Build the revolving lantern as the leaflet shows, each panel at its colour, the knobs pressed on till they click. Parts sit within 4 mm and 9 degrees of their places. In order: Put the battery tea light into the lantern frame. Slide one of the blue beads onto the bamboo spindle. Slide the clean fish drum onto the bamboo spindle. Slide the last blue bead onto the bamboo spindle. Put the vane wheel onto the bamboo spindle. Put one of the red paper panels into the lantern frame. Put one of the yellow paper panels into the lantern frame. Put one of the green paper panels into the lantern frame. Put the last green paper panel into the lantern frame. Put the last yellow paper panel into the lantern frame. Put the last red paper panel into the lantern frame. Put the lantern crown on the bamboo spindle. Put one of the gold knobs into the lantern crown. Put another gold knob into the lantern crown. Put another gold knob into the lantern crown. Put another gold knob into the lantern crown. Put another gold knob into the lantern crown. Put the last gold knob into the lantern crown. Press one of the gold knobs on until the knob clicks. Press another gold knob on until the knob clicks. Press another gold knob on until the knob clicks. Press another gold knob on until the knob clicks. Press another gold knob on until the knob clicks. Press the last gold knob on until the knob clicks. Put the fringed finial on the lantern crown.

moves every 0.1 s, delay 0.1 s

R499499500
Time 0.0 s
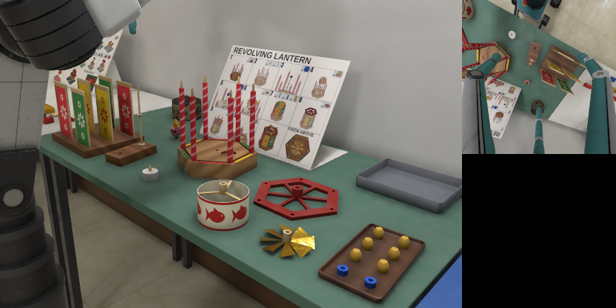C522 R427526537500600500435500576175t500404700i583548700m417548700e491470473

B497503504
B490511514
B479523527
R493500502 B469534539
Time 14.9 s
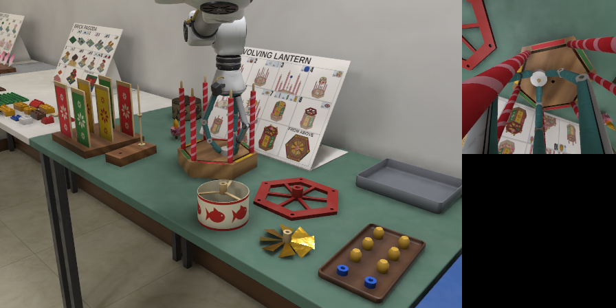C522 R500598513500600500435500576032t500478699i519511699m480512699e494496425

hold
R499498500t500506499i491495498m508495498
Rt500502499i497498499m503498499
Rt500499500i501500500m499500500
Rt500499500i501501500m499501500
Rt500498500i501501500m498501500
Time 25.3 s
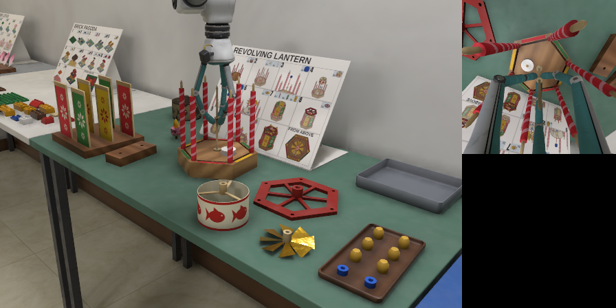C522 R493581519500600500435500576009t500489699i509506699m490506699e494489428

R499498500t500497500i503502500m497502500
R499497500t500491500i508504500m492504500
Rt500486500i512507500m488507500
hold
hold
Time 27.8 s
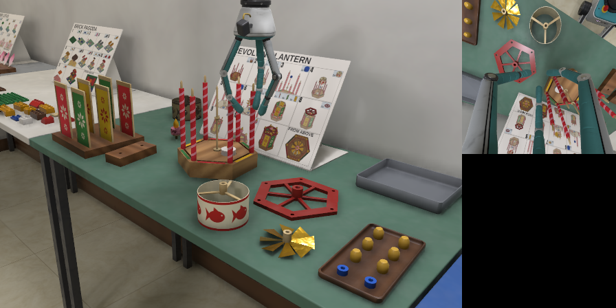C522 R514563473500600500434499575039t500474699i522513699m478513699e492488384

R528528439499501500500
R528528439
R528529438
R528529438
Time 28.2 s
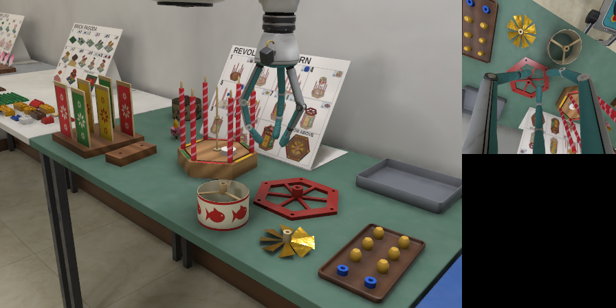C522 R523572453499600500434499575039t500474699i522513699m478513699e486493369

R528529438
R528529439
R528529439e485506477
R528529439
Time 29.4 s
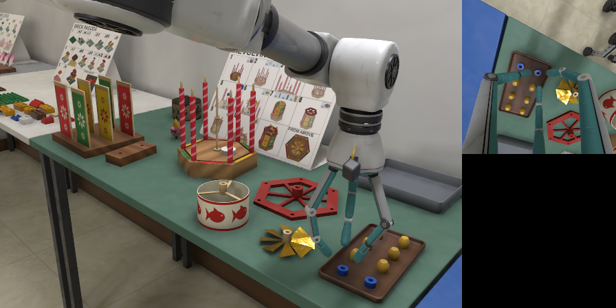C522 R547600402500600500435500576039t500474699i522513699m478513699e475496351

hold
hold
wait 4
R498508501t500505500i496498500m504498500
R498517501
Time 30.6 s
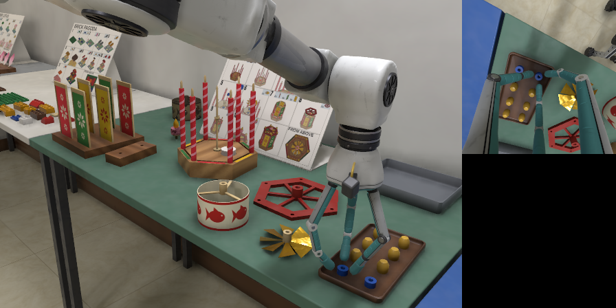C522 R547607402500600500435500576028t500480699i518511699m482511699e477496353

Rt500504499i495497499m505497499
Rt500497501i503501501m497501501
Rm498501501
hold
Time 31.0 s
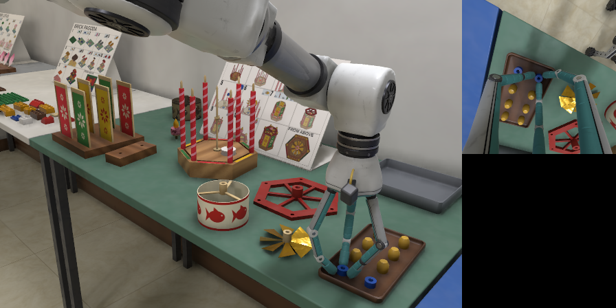C522 R547608402500600500435500576020t500484699i514508698m486508698e477496354

Rt500504501i497498501m503498501
Rt500504500i497498500m504498500
Rt500505500i496498500m505498500
Rt500503499i497498499m504498499
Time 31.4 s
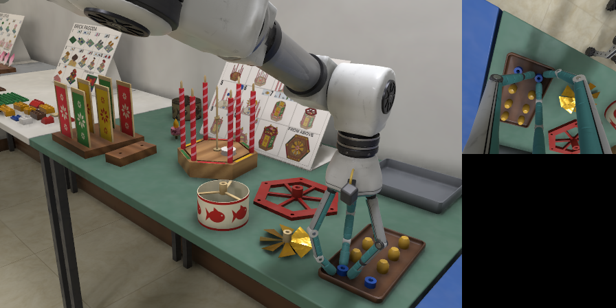C522 R547608402500600500435500576019t500484700i514508700m486508700e477496354

Rt500506498i493496497m507496497
hold
R498495500t500505499i493497498
R498488501t500505499m506496498
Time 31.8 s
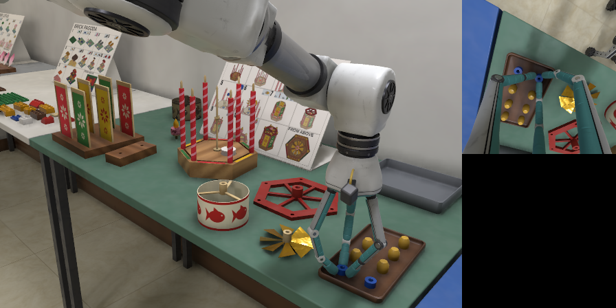C522 R547608402500600500435500576014t500487699i512506698m489507699e477496354

R496479507
R492471517
R486466530
R480463543
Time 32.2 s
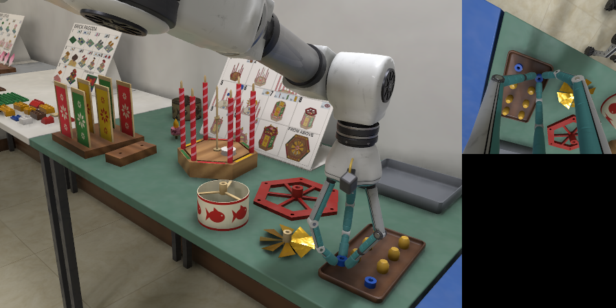C522 R547603404500600500435500576014t500487699i512507699m488507699e476496353

R476462552
R474462558
R473463560
R473465561
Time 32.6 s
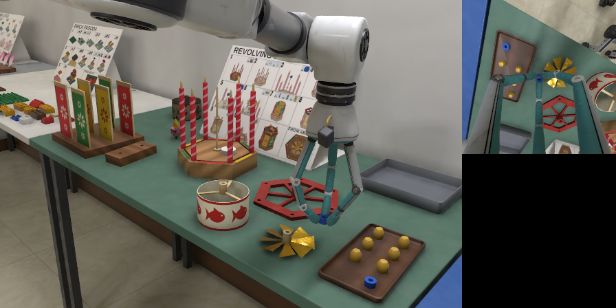C522 R540592419500600500435500576014t500487699i512507699m488507699e478495354

R473466560
R473466560
R473466560
R473465561
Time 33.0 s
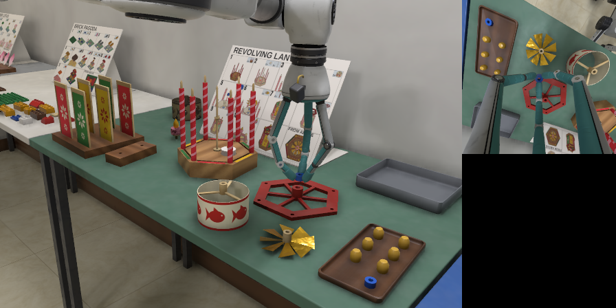C522 R533582437500600500435500576014t500487699i512507699m488507699e483495362

R473466561e519493540
R473466561e518490542
R473466561
R473466560
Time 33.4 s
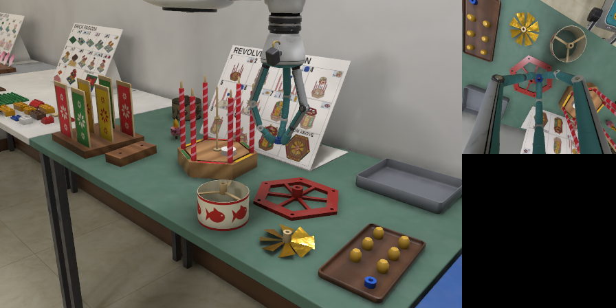C522 R524570459500600500435500576014t500487699i512507699m488507699e489493374

R473466561
R473466561
R471468561
R470470561e506484554
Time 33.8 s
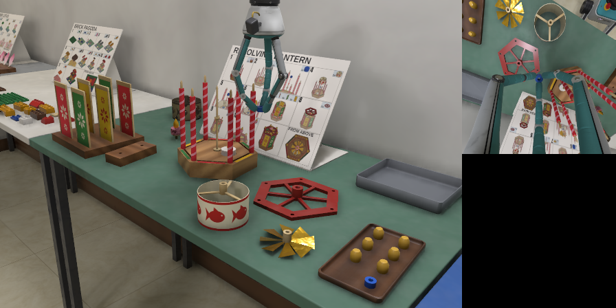C522 R516559479500600500435500576014t500487699i512507699m488507699e494489390

R466476561
R463482561
R459491558
R459498555m507497498
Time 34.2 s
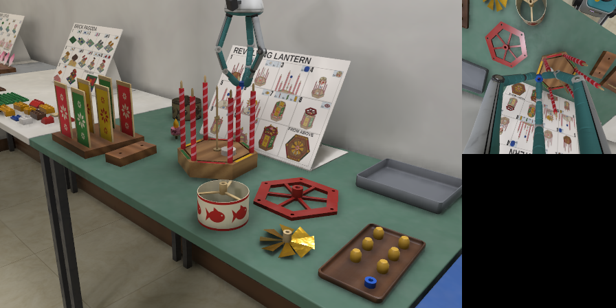C522 R506551500500600499435500576014t500487699i512507699m488507699e495484409

R464504546e495496544
R472506534e496500531
R482506520e497499518
Re499502507
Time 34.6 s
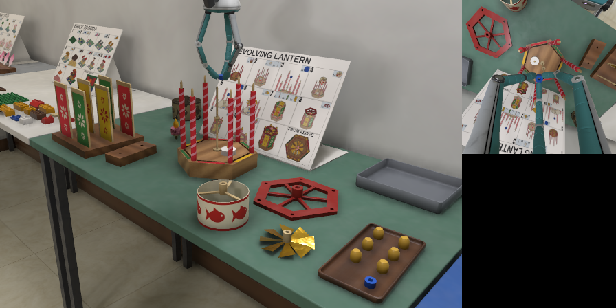C522 R495552516500600499435501576014t500487699i512507699m488508699e494482425

R496500503
hold
hold
hold
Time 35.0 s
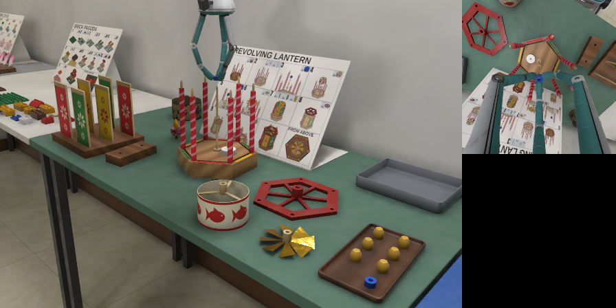C522 R493553519500600500435500576014t500487699i512507699m488508699e494482427

hold
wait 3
R499502498
R499506497
R499509497
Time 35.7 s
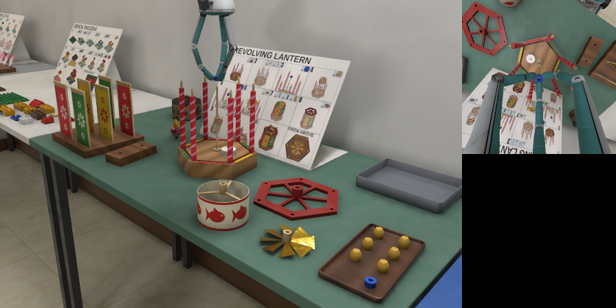C522 R493553519500600500435500576014t500487699i512507699m488508699e494482427

R499511498
R498515499
R498521500m507495497
R498528500
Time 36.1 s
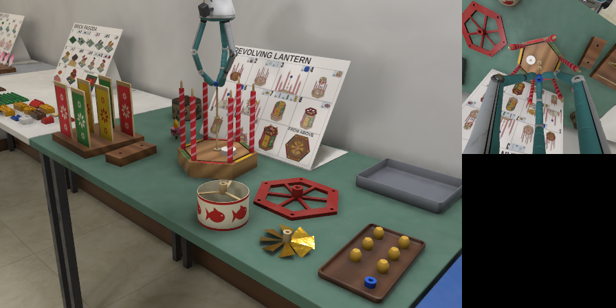C522 R493556518500600500435500576014t500487699i512507699m488508699e494484426

R499533500
R498536500
R498535499m507497498
R498529500e500510502
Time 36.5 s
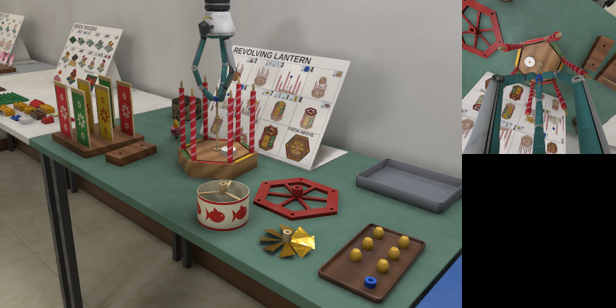C522 R493567518500600500435500576014t500487699i512507699m488507699e494489426

R498521499
R499511500
hold
hold
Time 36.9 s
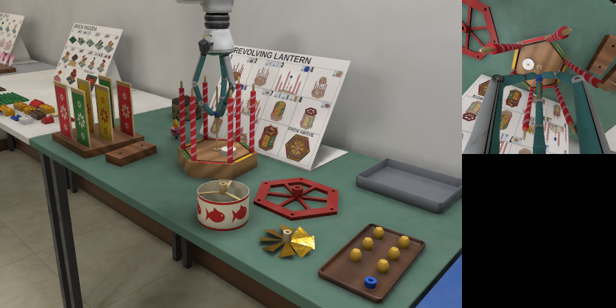C522 R493576518500600500435500576014t500487699i512507699m489508699e494491427

hold
hold
Rt500502499i497499499m504498499
R498497500t500499500i500500501m500500501
Ri501500500m499500500
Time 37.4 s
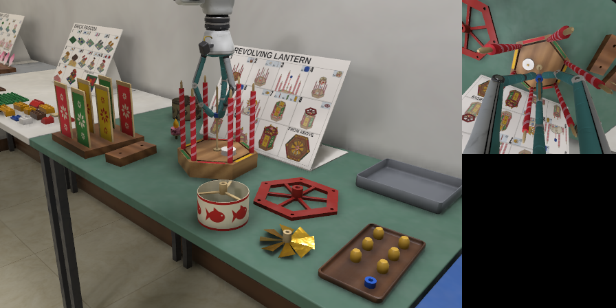C522 R493576518500600500435500576015t500487699i512507699m488508699e494492427

Rt500498500i501501500m499501500
Rt500498500i502501499m498501499
R499498499t500497500i502502500m498502500
R499492499t500491500i507504500m493504500
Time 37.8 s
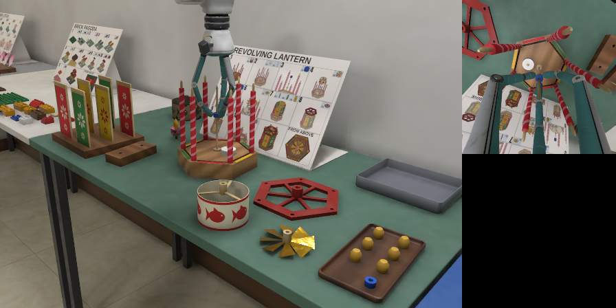C522 R493576518500600500435500576019t500485699i514508699m487509700e494491427

R499483499m493503500
R499466500t500494500
R498453500i502501500
R499448500
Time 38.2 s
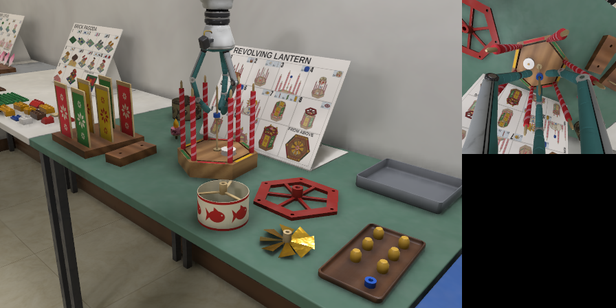C522 R493572518500600500435500576035t500476699i520512699m480512699e494490426

R498452497
R498462487e501486487
R497473473e503491473
R496488455500499500500e504496457
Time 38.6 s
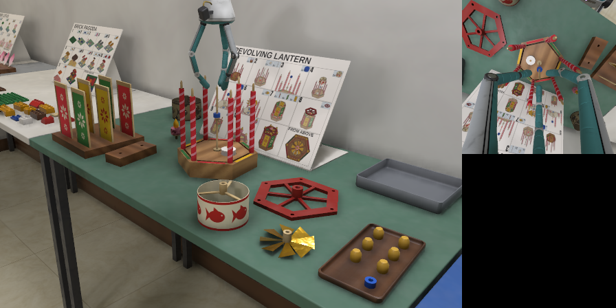C522 R493558518500600500435500576036t500475699i521512699m479512699e494485425

R496500441500498500500e504504444
R496513434
R496523432499498500500
R499529434
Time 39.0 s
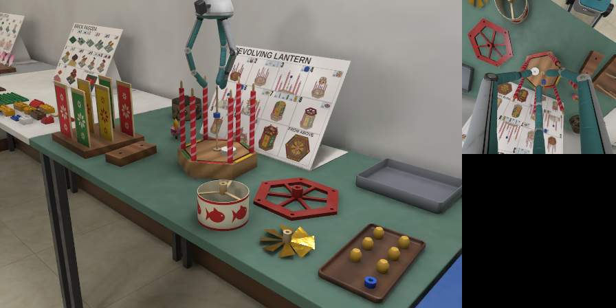C522 R492555501500600501434500575036t500475699i521512699m479512699e495484408

R502532436
R505534437
R507536438
R509537439500501500500
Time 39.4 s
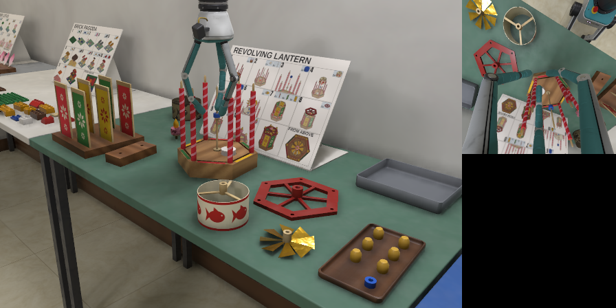C522 R492565479500600500433500574036t500475699i521512699m479512699e493490388

R510538440
R510537444500502500500
R509535449
R507529461
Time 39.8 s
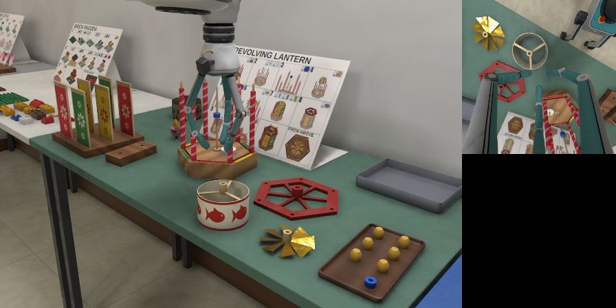C522 R496578460500600500434500575036t500475699i521512699m479512699e486494369

R504521473500501500500
R501512486
R500505494
hold
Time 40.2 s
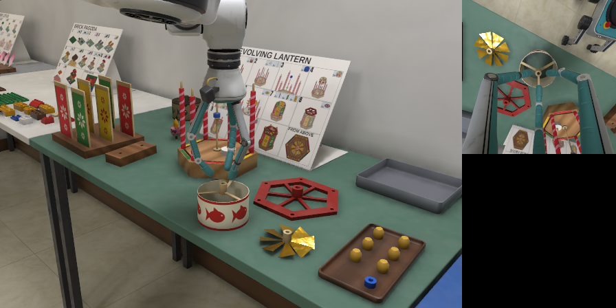C522 R498586449500600500435500576036t500475699i521512699m479512699e482495360

hold
hold
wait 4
R498507500t500504500i496498500m504498500
R498514500
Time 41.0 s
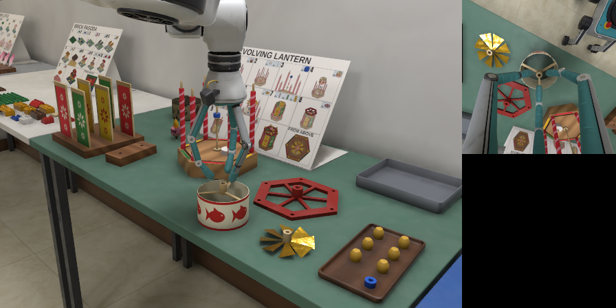C522 R498587449500600500435500576036t500475699i521512699m479512699e481495360

R498519500t500504500i496498500m504498500
R498516500i498498499m503498499
R498510499t500505499i494496498m507496498
Rt500501500i499499500m501499500
